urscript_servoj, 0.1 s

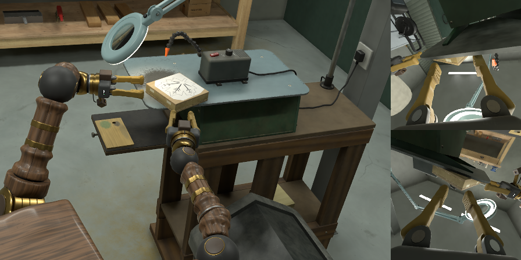R joints 111 -4 89 75 33 19 -104, 518 283 216, 48 88 -2, -88 48 -1, 33. L joints 156 14 -56 100 104 -92 -125, 479 481 214, 89 -45 0, 45 89 0, 70. Torso joints 77. Camera -196 -766 1047, 49 67 -57, 85 -52 12
servoj([1.9302, -0.0718, 1.5613, 1.3057, 0.5774, 0.3259, -1.8231]) # right
rq_move(170) # right
servoj([2.7279, 0.2441, -0.9823, 1.7532, 1.8237, -1.6042, -2.1768]) # left
rq_move(76) # left
set_torso([0.077])

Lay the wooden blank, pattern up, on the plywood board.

servoj([1.9515, -0.1632, 1.5083, 1.1494, 0.6259, 0.2398, -1.8315]) # right
servoj([2.7018, 0.2214, -0.9285, 1.7354, 1.8700, -1.5522, -2.1666]) # left
rq_move(99) # left
